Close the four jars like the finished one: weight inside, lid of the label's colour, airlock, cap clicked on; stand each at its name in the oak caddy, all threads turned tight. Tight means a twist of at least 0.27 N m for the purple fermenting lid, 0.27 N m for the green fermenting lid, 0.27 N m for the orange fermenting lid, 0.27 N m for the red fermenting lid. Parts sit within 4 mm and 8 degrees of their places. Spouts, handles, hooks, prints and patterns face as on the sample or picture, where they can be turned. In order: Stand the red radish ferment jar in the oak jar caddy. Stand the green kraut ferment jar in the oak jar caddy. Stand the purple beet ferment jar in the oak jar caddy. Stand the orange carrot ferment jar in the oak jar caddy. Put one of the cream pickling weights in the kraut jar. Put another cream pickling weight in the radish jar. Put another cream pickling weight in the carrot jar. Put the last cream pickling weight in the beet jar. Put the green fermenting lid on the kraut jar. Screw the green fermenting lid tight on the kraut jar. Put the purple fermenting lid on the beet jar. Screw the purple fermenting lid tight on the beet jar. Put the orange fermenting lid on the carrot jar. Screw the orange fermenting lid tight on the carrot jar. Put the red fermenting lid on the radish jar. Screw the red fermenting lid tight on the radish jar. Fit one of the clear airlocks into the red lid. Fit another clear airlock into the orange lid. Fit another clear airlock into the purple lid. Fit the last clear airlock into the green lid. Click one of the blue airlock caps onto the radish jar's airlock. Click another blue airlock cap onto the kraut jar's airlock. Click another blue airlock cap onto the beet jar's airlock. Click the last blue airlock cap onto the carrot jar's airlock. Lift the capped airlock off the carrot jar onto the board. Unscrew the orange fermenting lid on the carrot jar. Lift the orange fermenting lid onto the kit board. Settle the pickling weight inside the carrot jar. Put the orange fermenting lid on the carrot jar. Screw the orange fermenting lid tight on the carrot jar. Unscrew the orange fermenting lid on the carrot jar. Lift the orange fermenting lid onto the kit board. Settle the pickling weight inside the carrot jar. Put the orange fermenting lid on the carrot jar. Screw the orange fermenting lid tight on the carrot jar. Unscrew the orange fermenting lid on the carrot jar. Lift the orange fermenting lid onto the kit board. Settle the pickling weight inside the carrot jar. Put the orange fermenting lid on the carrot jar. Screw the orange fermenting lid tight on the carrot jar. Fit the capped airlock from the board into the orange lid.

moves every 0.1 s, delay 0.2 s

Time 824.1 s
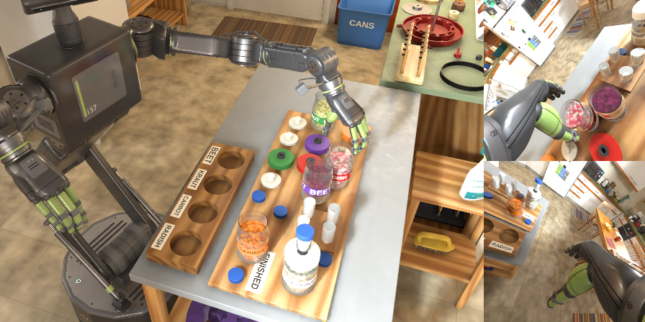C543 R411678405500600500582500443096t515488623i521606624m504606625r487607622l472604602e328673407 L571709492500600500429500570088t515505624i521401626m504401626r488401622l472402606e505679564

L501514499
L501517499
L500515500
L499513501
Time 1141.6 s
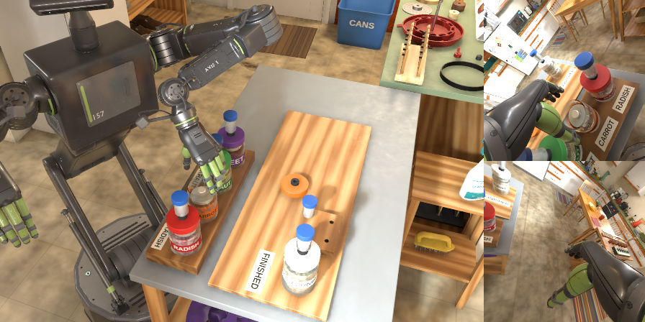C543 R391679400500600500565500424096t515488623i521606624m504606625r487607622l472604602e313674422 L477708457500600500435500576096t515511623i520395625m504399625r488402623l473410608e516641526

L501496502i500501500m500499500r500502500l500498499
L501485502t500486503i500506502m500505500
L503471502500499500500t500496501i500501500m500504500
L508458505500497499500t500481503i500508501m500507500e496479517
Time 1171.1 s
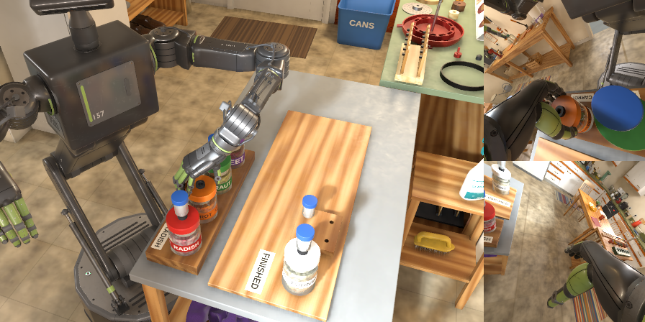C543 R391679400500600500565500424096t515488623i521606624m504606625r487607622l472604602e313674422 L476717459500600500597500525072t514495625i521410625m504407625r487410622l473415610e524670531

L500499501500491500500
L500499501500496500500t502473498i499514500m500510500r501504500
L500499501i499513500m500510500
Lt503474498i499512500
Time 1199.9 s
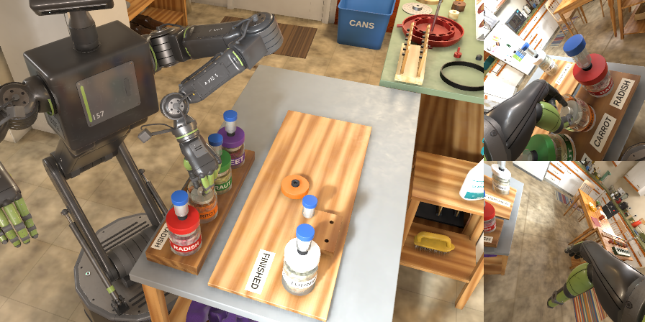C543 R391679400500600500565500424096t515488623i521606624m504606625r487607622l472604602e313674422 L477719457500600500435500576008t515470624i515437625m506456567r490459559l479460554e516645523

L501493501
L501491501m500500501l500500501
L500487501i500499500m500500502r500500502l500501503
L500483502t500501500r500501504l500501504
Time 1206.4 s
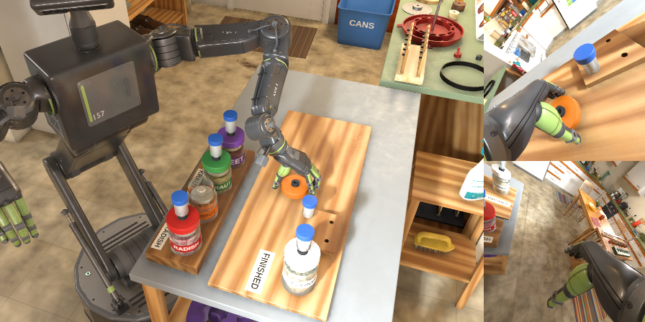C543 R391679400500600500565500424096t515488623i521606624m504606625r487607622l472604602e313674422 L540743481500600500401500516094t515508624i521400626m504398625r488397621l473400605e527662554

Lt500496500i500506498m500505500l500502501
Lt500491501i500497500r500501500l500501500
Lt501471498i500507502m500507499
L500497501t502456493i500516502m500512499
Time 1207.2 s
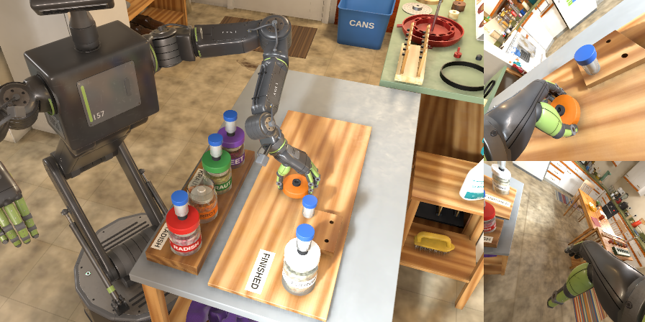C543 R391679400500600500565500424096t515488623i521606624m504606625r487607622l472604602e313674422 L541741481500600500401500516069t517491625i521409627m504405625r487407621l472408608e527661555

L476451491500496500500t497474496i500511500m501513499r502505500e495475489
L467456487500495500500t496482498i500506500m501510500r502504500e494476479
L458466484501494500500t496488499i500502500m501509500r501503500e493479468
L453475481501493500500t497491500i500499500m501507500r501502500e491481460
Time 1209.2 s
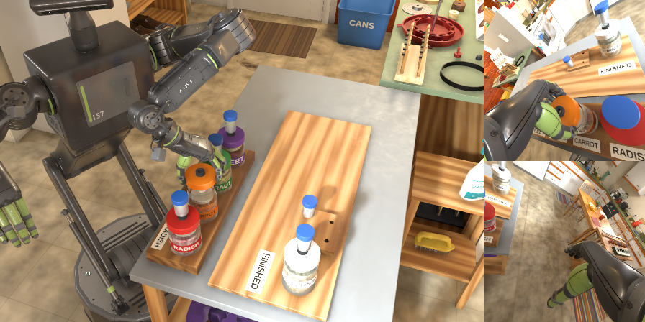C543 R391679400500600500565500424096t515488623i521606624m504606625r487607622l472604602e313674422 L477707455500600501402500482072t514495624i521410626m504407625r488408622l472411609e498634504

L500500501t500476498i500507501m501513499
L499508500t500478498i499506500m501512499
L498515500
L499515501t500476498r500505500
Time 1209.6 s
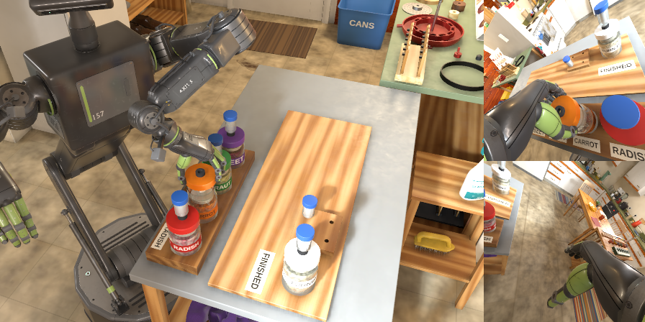C543 R391679400500600500565500424096t515488623i521606624m504606625r487607622l472604602e313674422 L477707454500600500402500482070t515494624i521410627m504407625r488409621l472411609e498634504

L500512501
L500510501t499478498
L500509502t499479498i500505500
L500505502
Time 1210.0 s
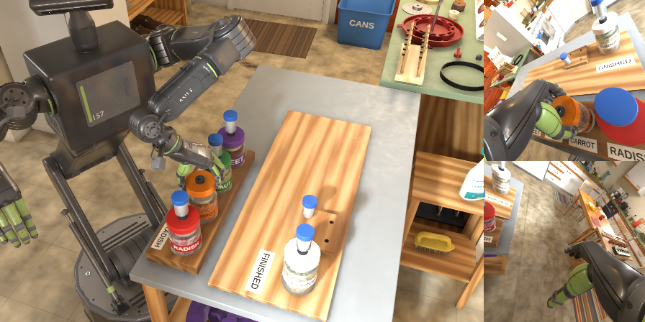C543 R391679400500600500565500424096t515488623i521606624m504606625r487607622l472604602e313674422 L477713454500600501402500482070t515494625i521410626m504407625r487409621l472411609e498637502

Lt499480499
Lt499482499i500504501m500511500
Lt499483499i500503501
L500501501499501500500t498484499
L499501501500508500500t499479498i499506500m501512499r501505500
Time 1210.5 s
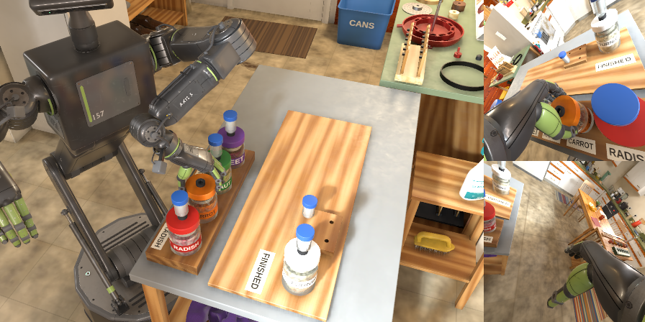C543 R391679400500600500565500424096t515488623i521606624m504606625r487607622l472604602e313674422 L477716454500600500402500482071t515494624i521410626m504407625r487409621l472411609e498638501

L498501502500518501500t499475497i499508500m501513499
L497501502500529501500t499474497i499508500r501506500e509494513
L496501503500537500500t499475498
L496501503500541500500t499478498i500506500m501512499
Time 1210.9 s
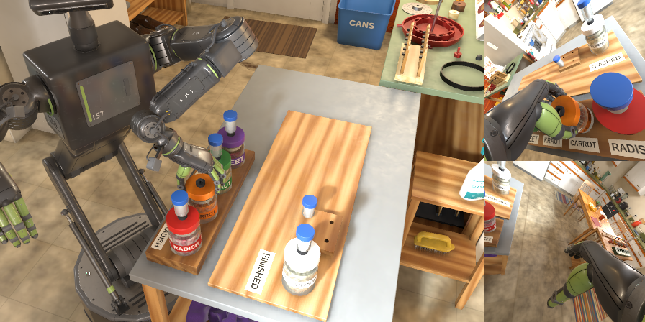C543 R391679400500600500565500424096t515488623i521606624m504606625r487607622l472604602e313674422 L476716454500600500400500500070t515494624i521410626m504407625r487409621l472411609e499638503

L496501504500542501500t498480499i500504501m501511500r501505500e519498527
L496501504500543501500t498482499i500503500e521499531
L497501505500543500500t498484499i499502500m501510500e523503534
L497501506500543500500t498480499i499504500m501511500e523507536
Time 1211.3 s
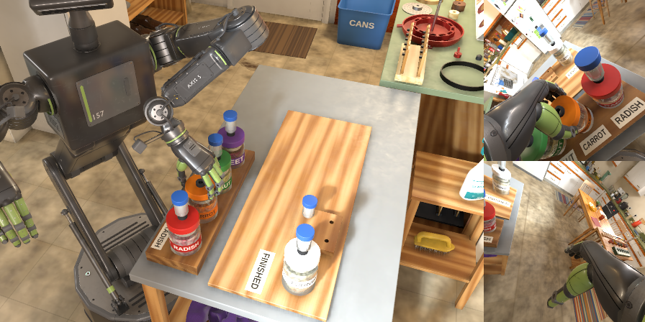C543 R391679400500600500565500424096t515488623i521606624m504606625r487607622l472604602e313674422 L475716455500600500417500555071t515494624i521410627m504407625r487409621l472411609e506636512

L498501506500542500500e521509538
L499501506500542500500e519510538
L499501506500541501500i500505500e515508534
L500501506501539501500t499478498i500506500m501512499
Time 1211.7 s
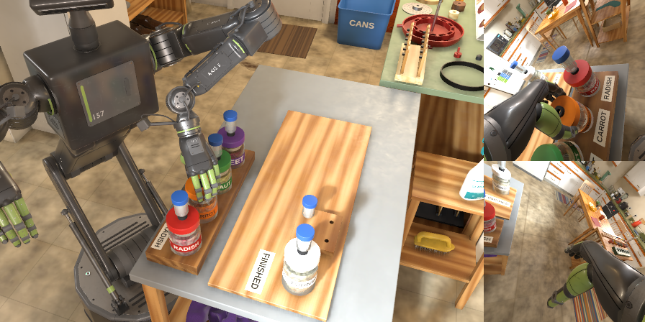C543 R391679400500600500565500424096t515488623i521606624m504606625r487607622l472604602e313674422 L474716456501600500465500594071t515494624i521410626m504407625r487409621l472411609e515638527

L500502506501536500500t499477498e503497519
L501502506500533500500t499478498e501497513
L501501505500531501500t499479499i499504501e506509510
L501501504500530501500t499481499m501511500e513529508
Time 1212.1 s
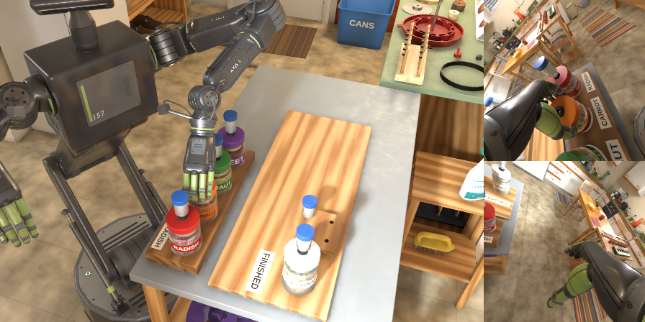C543 R391679400500600500565500424096t515488623i521606624m504606625r487607622l472604602e313674422 L474716458501600500519500598070t515494624i521411626m504407625r487409621l472411609e519639539

L502501504500532501500t499482499i500503500e516546505
L503501504501535500500t500477498i500505500e513546498
L503501504501538500500t500471497i500508500m500513499r501506500e507536490
L503501504500541500500t500473497e502525484
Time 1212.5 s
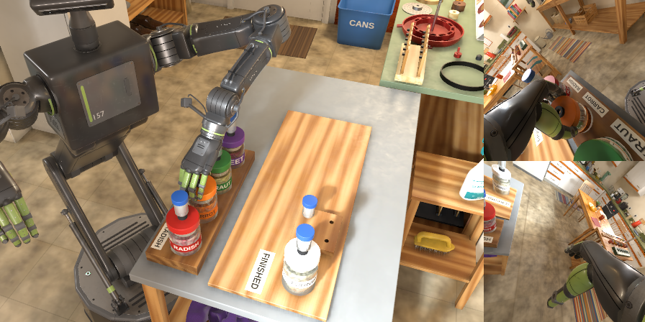C543 R391678400500600500565500424096t515488623i521606624m504606625r487607622l472604602e313674422 L475716459501600500565500576071t515494624i521411626m504407625r488409621l472411609e524653542

L504501503500543501500t499475497i499507500m501512499
L504501503501543500500t499477498i499505500
L504500502501543500500t498479498i499504500m501511499
L504500501501543500500t498482499i500503500m501509500r501505500e488506463
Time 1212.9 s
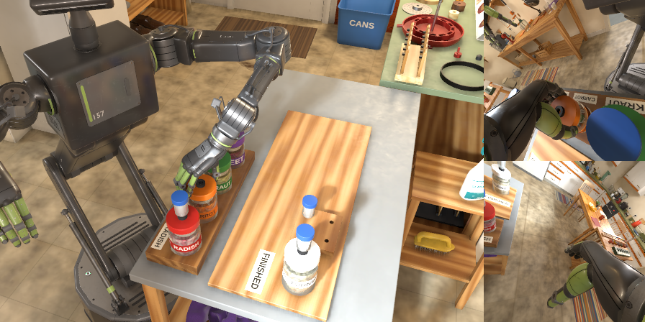C543 R391679400500600500565500424096t515488623i521606624m504606625r487607622l472604602e313674422 L476716460500600500595500532070t516494624i521411626m504407625r488410621l472411609e525661536

L504500500500542500500t497484499i500502500m501508500e486502464
L504500500500542500500t497486499i500501500e484501465
L503500500500539500500t497487500r501504500e483498467
L502500500500531500500
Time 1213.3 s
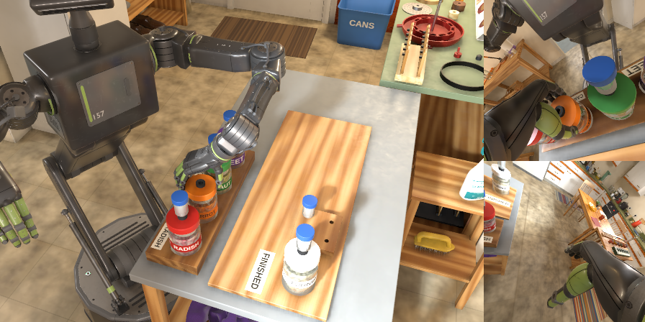C543 R391679400500600500565500424096t515488623i521606624m504606625r487607622l472604602e313674422 L478716460500600500596500472071t516494624i521410626m504407625r488410621l472411609e520664522

L501500500500520499500
L501500501500510499500t497482499i499503501m500509500
Lt497476498i499506501m500511500r500505500
Lt498474497i499507500
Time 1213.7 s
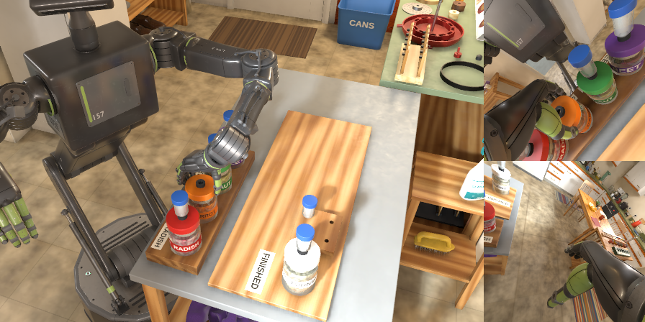C543 R391679400500600500565500424096t515488623i521606624m504606625r487607622l472604602e313674422 L479716459500600500578500438071t516495624i521410626m504407625r488410621l472411609e515664512

Lt498470496i500509500m501513499r501506500
L500500501500500500500t499484499i500505500m501507499r501503500
Lt500499500i500500501m500501500r500501500
Lt500503500i500498500m500498500r500498500l500499500
Lt500504500i500496500m500496500r500496500l500498499
Lt500504500i500495500m500496500r500495500l500496499
Lt500505500r500494500l500494498
Lt499505500i500499499m500500501r500497500l500494498
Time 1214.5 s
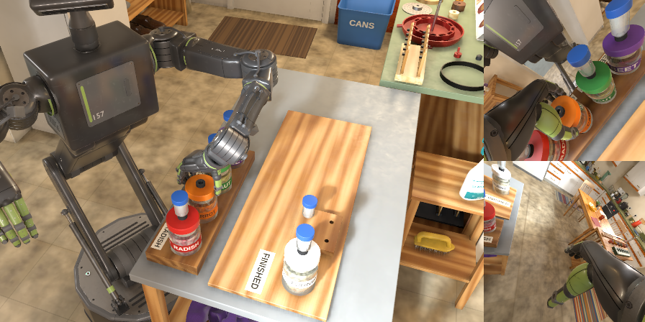C543 R391679400500600500565500424096t515488623i521606624m504606625r487607622l472604602e313674422 L479717459500600500577500437076t516498624i521409626m504405625r488407621l472410609e514664511

Lm500501500l500496498
Li500499499
hold
L500497501i500498500
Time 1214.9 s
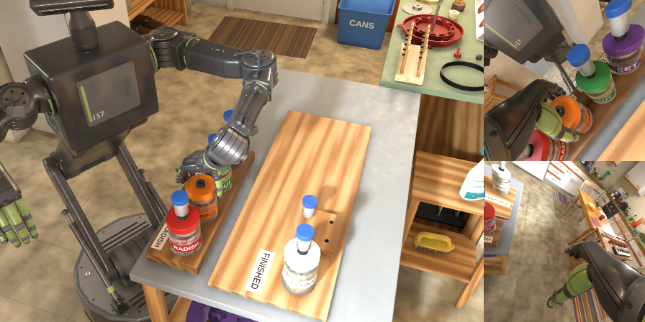C543 R391679400500600500565500424096t515488623i521606624m504606625r487607622l472604602e313674422 L479717459500600500577500437084t515503624i521406626m504403626r488402621l472404606e514664511

L500494501e499495499
L500490502500498500500e500491502
L500486502500493500500r500500501
L498485500500489500500
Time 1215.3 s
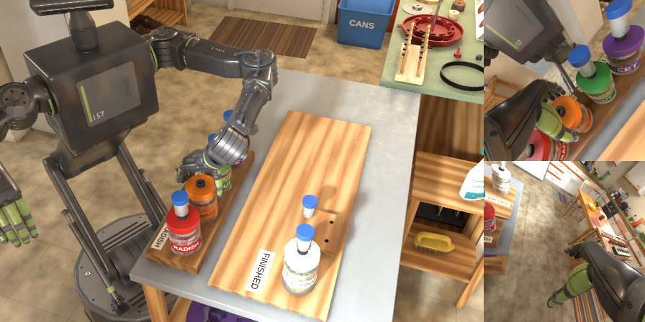C543 R391679400500600500565500424096t515488623i521606624m504606625r487607622l472604602e313674422 L479716459500600500577500437085t515504624i521403626m504404625r488403621l473405607e514663511

L495489496500486500500
L493494495500487500500
L496497497
hold
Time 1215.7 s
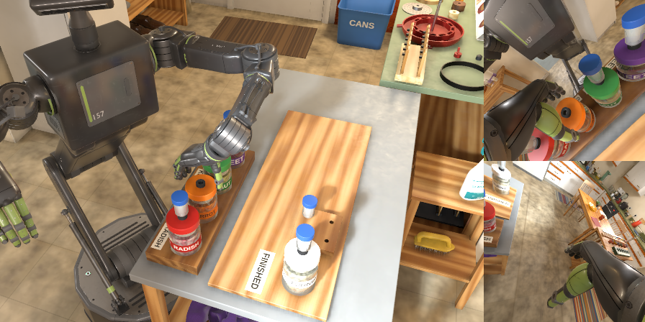C543 R391679400500600500565500424096t515488623i521606624m504606625r487607622l472604602e313674422 L478711458500600500586500449085t515504624i521403626m504404625r488402622l473405607e515660513

L500499501
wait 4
L500500502
hold
hold
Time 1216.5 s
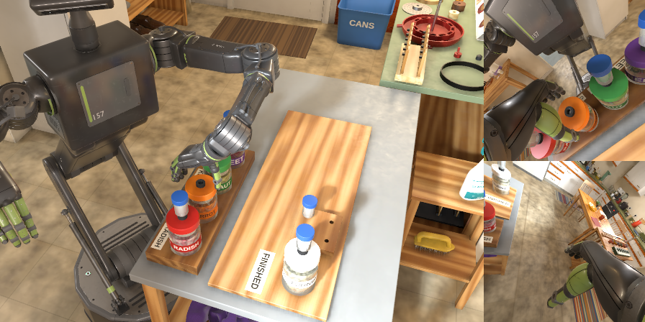C543 R391679400500600500565500424096t515488623i521606624m504606625r487607622l472604602e313674422 L477710457500600500589500454085t515504624i521403626m504404625r488402622l473405607e515660513

hold
L501499501500490500500t500489500i500510500m500511500r500510500l500506502
L501499501500479500500t500487500i500511500m500512500r500511500e509498517
L501499502499467501500t500488500i500510500m500512500r500511500l500506501
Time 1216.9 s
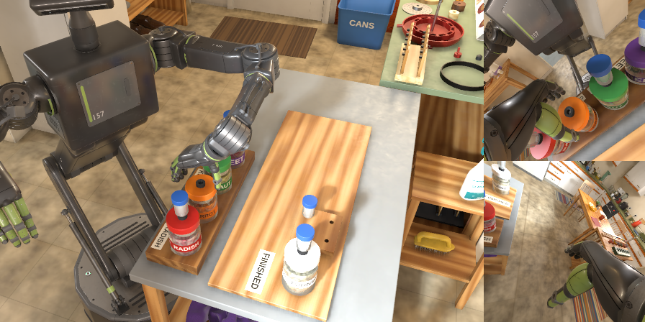C543 R391679400500600500565500424096t515488623i521606624m504606625r487607622l472604602e313674422 L477710457500600500589500455085t515503624i521404626m504404625r488403622l473406607e515660513

L501499502499458501500t500496500i500504500m500505500r500504500l499502500e516495537
L500499502500454500500t500497500i500504500r500504500l499499499
L500499502500454500500t500490500i500505500m500502500l499499498e511489539
L499499502499453501500t500498500i500502500m500501500l499496498
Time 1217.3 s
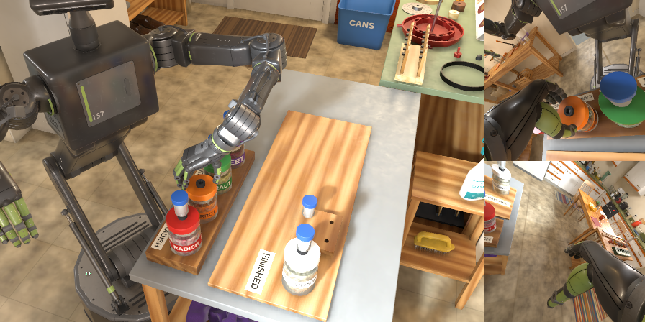C543 R391679400500600500565500424096t515488623i521606624m504606625r487607622l472604602e313674422 L477710457500600500600500506060t515491624i521415626m504417625r488415622l474417611e521659524

L499499502499454501500t501489499i500506499m500504499l499499498e503479533
L499499501499458501500t500504500i500499500m500499500
L500499501499461500500t500504500m500499500e491463515
L500499501500464500500
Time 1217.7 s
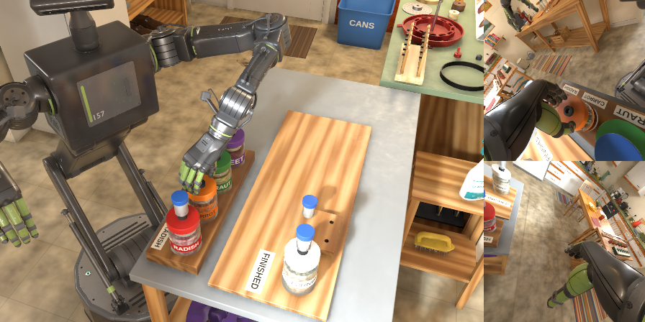C543 R391679400500600500565500424096t515488623i521606624m504606625r487607622l472604602e313674422 L477711458500600500574500567047t515482624i521421625m504420625r488417622l472415609e524653539

L500499501500468500500
L499500502500470501500
L499499502499470500500e493486496
L500499501499467500500e502506493
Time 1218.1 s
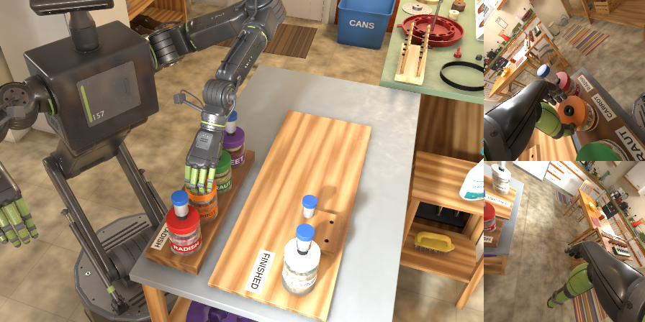C543 R391679400500600500565500424096t515488623i521606624m504606625r487607622l472604602e313674422 L477711457500600500532500595055t515488624i521418626m504418625r488417622l472416609e519637543

L501499500499465500500
L501499500499467500500
L500498500499472500500
L500499500499481500500
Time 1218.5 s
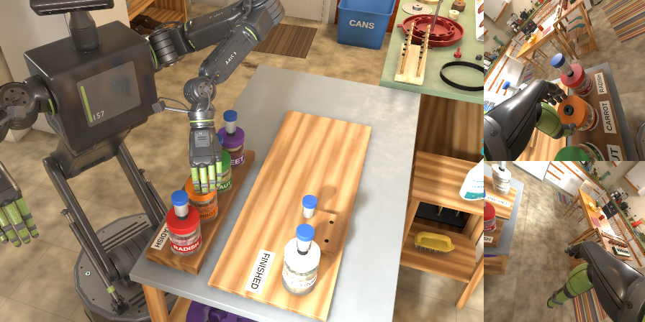C543 R391679400500600500565500424096t515488623i521606624m504606625r487607622l472604602e313674422 L477711458501600499485501599055t515488624i521418626m504418625r488417622l472416609e517635540

hold
L500500502500498500500
hold
hold
